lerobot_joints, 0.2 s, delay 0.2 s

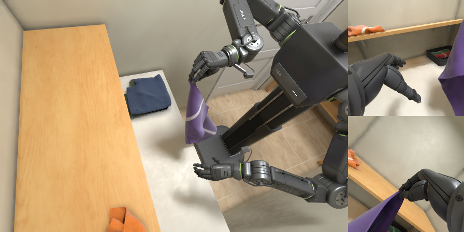R joints 114 33 -106 120 26 -75 99, 580 -44 587, 66 6 -75, 75 6 66, 0, tips 13 32 105, 21 43 106, 6 43 107, -8 36 47, -18 35 43. L joints 18 47 -29 110 43 -39 50, 548 176 312, 21 -57 -79, -98 -7 -21, 81, tips 13 11 103, 18 -89 104, 3 -89 106, -11 -90 102, -23 -88 86. Torso joints 941. Base. Camera 809 244 980, -27 -40 -87, -93 33 14
{"right_j1.pos": 114.4, "right_j2.pos": 33.1, "right_j3.pos": -105.8, "right_j4.pos": 119.7, "right_j5.pos": 25.9, "right_j6.pos": -75.3, "right_j7.pos": 99.1, "right_grip.pos": 0, "right_thumb_x.pos": 12.9, "right_thumb_y.pos": 32.5, "right_thumb_z.pos": 105.1, "right_index_x.pos": 21.0, "right_index_y.pos": 42.9, "right_index_z.pos": 105.8, "right_middle_x.pos": 5.5, "right_middle_y.pos": 43.2, "right_middle_z.pos": 107.2, "right_ring_x.pos": -8.4, "right_ring_y.pos": 35.9, "right_ring_z.pos": 47.0, "right_little_x.pos": -18.5, "right_little_y.pos": 35.1, "right_little_z.pos": 42.8, "left_j1.pos": 17.8, "left_j2.pos": 47.2, "left_j3.pos": -29.1, "left_j4.pos": 109.7, "left_j5.pos": 42.8, "left_j6.pos": -39.2, "left_j7.pos": 50.0, "left_grip.pos": 100, "left_thumb_x.pos": 12.9, "left_thumb_y.pos": 10.7, "left_thumb_z.pos": 103.2, "left_index_x.pos": 17.7, "left_index_y.pos": -88.7, "left_index_z.pos": 104.4, "left_middle_x.pos": 3.5, "left_middle_y.pos": -89.1, "left_middle_z.pos": 105.6, "left_ring_x.pos": -10.5, "left_ring_y.pos": -89.6, "left_ring_z.pos": 102.2, "left_little_x.pos": -23.2, "left_little_y.pos": -87.5, "left_little_z.pos": 85.9, "t1.pos": 940.9, "forward.pos": 0.0, "left.pos": 0.0, "turn_left.pos": 0.0}

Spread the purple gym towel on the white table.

{"right_j1.pos": 109.7, "right_j2.pos": 30.8, "right_j3.pos": -109.3, "right_j4.pos": 116.9, "right_j5.pos": 20.4, "right_j6.pos": -74.1, "right_j7.pos": 102.4, "right_grip.pos": 0, "right_thumb_x.pos": 19.1, "right_thumb_y.pos": 75.3, "right_thumb_z.pos": 75.5, "right_index_x.pos": 12.5, "right_index_y.pos": 19.4, "right_index_z.pos": 92.5, "right_middle_x.pos": 2.4, "right_middle_y.pos": 19.4, "right_middle_z.pos": 89.9, "right_ring_x.pos": -8.4, "right_ring_y.pos": 35.4, "right_ring_z.pos": 47.3, "right_little_x.pos": -18.2, "right_little_y.pos": 35.1, "right_little_z.pos": 42.8, "left_j1.pos": 17.8, "left_j2.pos": 47.2, "left_j3.pos": -29.0, "left_j4.pos": 109.7, "left_j5.pos": 42.9, "left_j6.pos": -39.2, "left_j7.pos": 50.0, "left_grip.pos": 100, "left_thumb_x.pos": 12.9, "left_thumb_y.pos": 10.9, "left_thumb_z.pos": 103.2, "left_index_x.pos": 17.6, "left_index_y.pos": -88.9, "left_index_z.pos": 104.4, "left_middle_x.pos": 3.5, "left_middle_y.pos": -89.3, "left_middle_z.pos": 105.5, "left_ring_x.pos": -10.5, "left_ring_y.pos": -89.7, "left_ring_z.pos": 102.2, "left_little_x.pos": -23.3, "left_little_y.pos": -87.9, "left_little_z.pos": 85.7, "t1.pos": 940.7, "forward.pos": 0.1, "left.pos": 0.0, "turn_left.pos": 0.0}
